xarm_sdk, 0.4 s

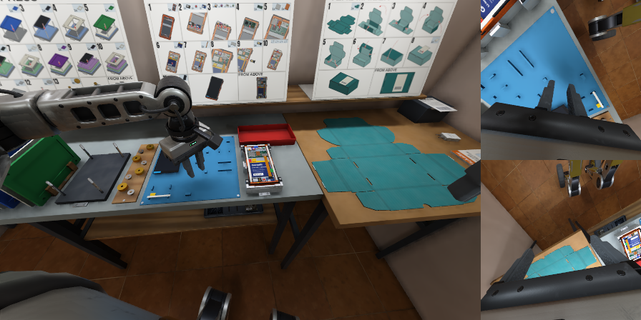R 295 -260 246, 0 0 -100, 0 100 0, 110. L 389 222 58, 1 0 -100, -89 46 -1, 25. Base. Head 15 45. Camera 119 21 407, 68 18 -71, 26 -97 0
right.set_servo_cartesian([295.1, -260.0, 246.4, 179.9, 0.0, 180.0])
right.set_gripper_position(850)
left.set_servo_cartesian([388.8, 221.7, 57.9, -179.3, 0.1, -117.6])
left.set_gripper_position(193)
base.move(0.0, 0.0, 0.0)
head.move(15.0, 45.0)

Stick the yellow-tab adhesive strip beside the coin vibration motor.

right.set_servo_cartesian([295.3, -259.8, 246.4, 180.0, 0.0, 180.0])
left.set_servo_cartesian([338.6, 295.2, 57.2, -180.0, 0.3, -149.6])
